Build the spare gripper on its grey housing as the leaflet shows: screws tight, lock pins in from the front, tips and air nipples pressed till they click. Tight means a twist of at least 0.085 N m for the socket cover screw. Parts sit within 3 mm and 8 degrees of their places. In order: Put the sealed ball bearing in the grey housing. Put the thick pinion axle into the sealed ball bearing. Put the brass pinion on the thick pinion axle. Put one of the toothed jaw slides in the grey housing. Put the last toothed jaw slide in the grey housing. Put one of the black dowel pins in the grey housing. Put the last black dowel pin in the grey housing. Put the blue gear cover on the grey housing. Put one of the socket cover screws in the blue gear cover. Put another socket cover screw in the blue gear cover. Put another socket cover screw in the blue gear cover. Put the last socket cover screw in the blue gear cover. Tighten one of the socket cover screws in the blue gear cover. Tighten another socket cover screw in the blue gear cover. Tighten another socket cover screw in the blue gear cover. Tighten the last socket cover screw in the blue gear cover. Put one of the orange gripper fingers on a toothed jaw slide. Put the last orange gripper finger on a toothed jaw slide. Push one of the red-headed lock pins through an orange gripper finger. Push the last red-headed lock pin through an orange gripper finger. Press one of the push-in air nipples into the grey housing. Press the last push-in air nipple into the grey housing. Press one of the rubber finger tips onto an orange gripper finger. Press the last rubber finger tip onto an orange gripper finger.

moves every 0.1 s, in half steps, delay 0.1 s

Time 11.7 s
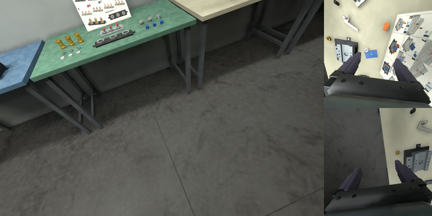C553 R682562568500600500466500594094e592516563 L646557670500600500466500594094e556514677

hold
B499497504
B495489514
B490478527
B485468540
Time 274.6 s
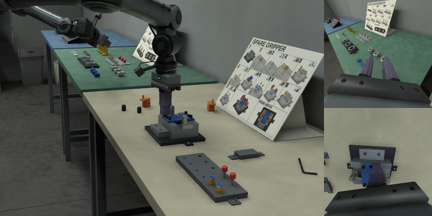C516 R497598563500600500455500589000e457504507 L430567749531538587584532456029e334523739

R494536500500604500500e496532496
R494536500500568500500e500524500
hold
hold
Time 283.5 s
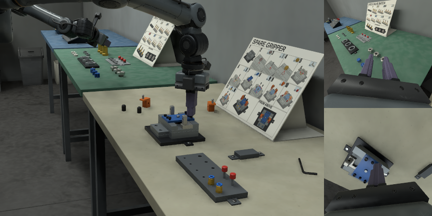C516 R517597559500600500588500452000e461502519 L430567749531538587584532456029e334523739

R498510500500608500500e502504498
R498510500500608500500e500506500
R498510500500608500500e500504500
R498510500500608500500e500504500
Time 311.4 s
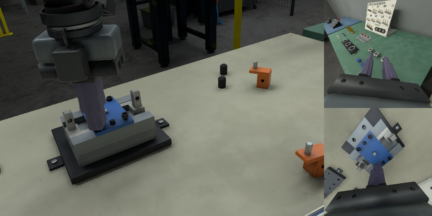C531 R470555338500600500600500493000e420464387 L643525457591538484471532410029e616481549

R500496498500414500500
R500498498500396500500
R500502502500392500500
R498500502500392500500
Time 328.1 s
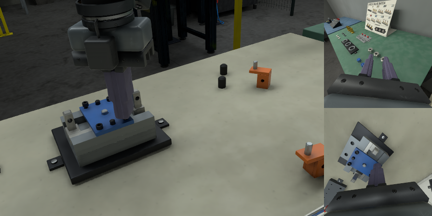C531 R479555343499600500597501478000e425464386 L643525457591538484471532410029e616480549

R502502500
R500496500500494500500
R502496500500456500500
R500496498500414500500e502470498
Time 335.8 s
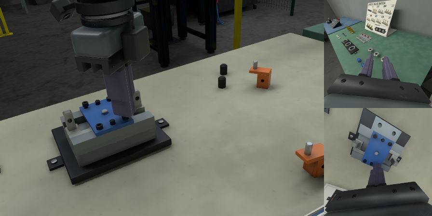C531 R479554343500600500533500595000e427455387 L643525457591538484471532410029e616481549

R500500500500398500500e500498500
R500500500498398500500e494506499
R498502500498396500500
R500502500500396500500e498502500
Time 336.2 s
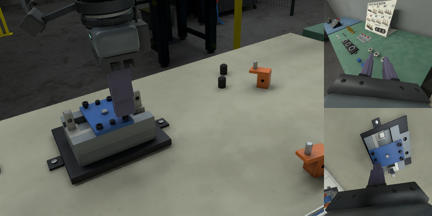C531 R479554343500600500457500590000e427454387 L643525457591538484471532410029e616481549

R502500500500398500500
R500500500500398500500e498502500
R500498500500396500500
R498500500500398502500e502500500
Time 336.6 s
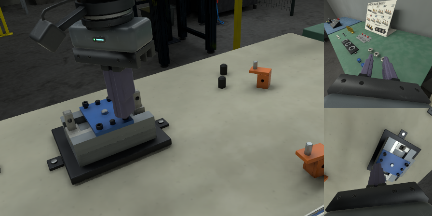C531 R480554343500600500406500533000e428454387 L643525457591538484471532410029e616481549

R500500500500398500500e498504500
R500502500500404500500
R500508500500440500500
R500514502500486500500
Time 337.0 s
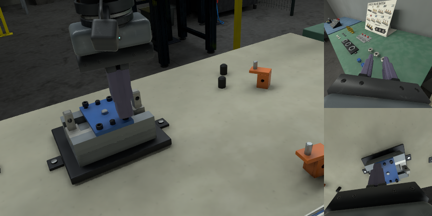C531 R479554343500600500409500459000e428453387 L643525457591538484471532410029e616481549

R500510502500540500500
R500510502500584500500
R500510502500602500500
R500510502500606500500
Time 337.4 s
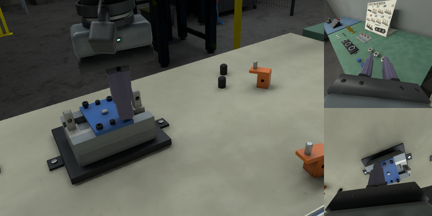C531 R479555343500600500402500480000e427455387 L643525457591538484471532410029e616481549

R500510502500606500500e496524499
R499510504500604500500e496520499
R499510504500606500500e494522499
R499510504500606500500e498512500
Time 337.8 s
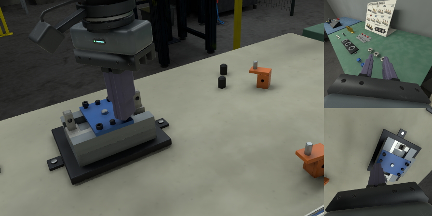C531 R479555343500600500416500554000e426460387 L643525457591538484471532410029e616481549

R499510504500606500500e500508500
R499510504502604498500e498508500
R499510504502606498500e500504500
R499510504500606500500e502498500
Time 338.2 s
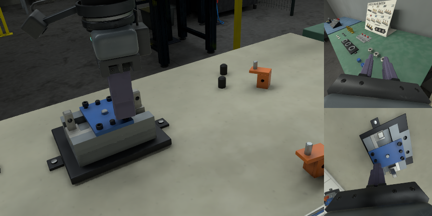C531 R479555343500600500479500598000e425461386 L643525457591538484471532410029e616481549

R501510504500606500500e500506500
R501510504502604500500e502508498
R501510506502606500500e502508498
R501510504500606500500e502502500
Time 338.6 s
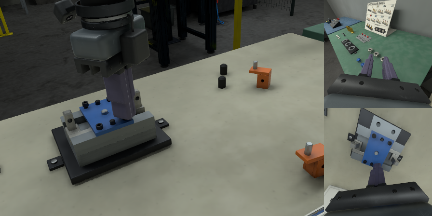C531 R479555343500600500555500584000e425461386 L643525457591538484471532410029e616481549

R501510504500604500500e500506498
R501510504500604498500e494514499
R501510504500606498500
R501510504502598500500
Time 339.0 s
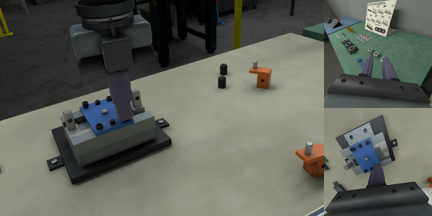C531 R479555343500600499598500521000e425462386 L643525457591538484471532410029e616481549

R501510504502562500500
hold
hold
hold
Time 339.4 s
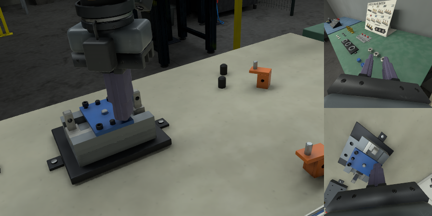C531 R479555343499600500597501475000e425465386 L643525457591538484471532410029e616481549

R502502502
R502496502500494498500
R502496502500456498500
R500496500500414500500e502476498
R500498498500396500500e508462499
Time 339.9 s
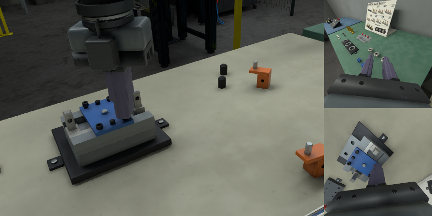C531 R479555343500600500599500489000e425464386 L643525457591538484471532410029e616481549

R500500498500392500500
R500500500500392500500
R500502502500392500500
R500498500500390500500
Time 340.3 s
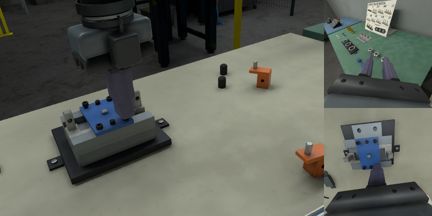C531 R479555343500600500577500564000e426458387 L643525457591538484471532410029e616480549

R500500500500390500500e508474503
R500500500500392500500e504480503
R500500500500392500500e500498500
R500500500500390500500e496502499
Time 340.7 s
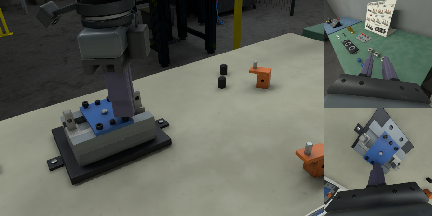C531 R479555343500600500505500600000e428454387 L643525457591538484471532410029e616481549

R500502500500390500500
R500500500500392500500e500500500
R500498500500392500500
R498500500500392500500e498502500
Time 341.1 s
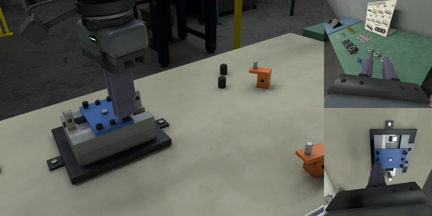C531 R480554343500600500429500571000e428454387 L643525457591538484471532410029e616481549

R500500500498392500500e498504500
R498502500500392500500e498504500
R502500500500390500500e500502500
R502500500500390500500e498502500
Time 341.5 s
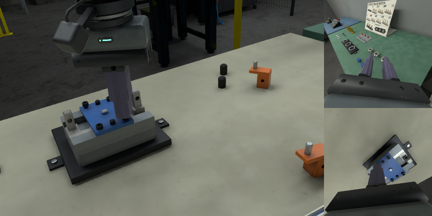C531 R479554343500600500400500496000e428454387 L643525457591538484471532410029e616481549

R500500500500390500500
R500500500500392500500e500500500
R500500500500392500500
R498500500500392500500e498502500
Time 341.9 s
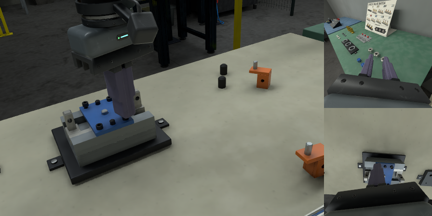C531 R480554343500600500435500424000e428454387 L643525457591538484471532410029e616481549

R500498500500390500500e496504499
R500502500500390500500
R502502500500392500500e500500500
R500500500500392500500
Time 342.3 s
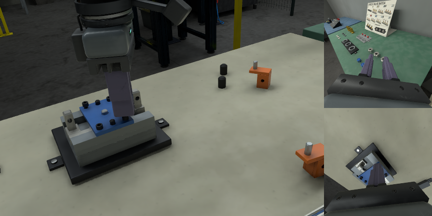C531 R479555343500600500512500401000e428454387 L643525457591538484471532410029e616481549

R498502500500398500500
R500506500500436500500
R500512502500486500500
R500510502500542500500
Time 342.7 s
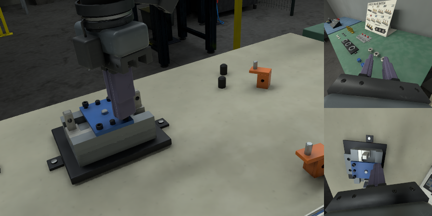C531 R479555343500600500572500431000e429452387 L643525457591538484471532410029e616481549

R500510502502584500500
R500510502502602500500
R500510502500606500500
R499510504500608500500
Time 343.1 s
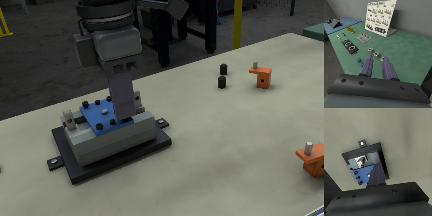C531 R479555343500600500530500405000e428456387 L643525457591538484471532410029e616481549

R499510504500608500500e496520499
R499510504500608500500e496518499
R499510504500608500500
R499510504500606500500
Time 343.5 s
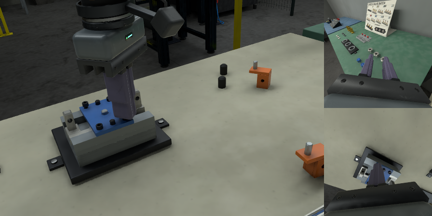C531 R479555343500600500453500412000e426459387 L643525457591538484471532410029e616481549

R499510504500606500500e498512500
R499510504500606498500e500498502
R499510504502606500500e502500500 Le500498500
R501510504502608500500e502506498
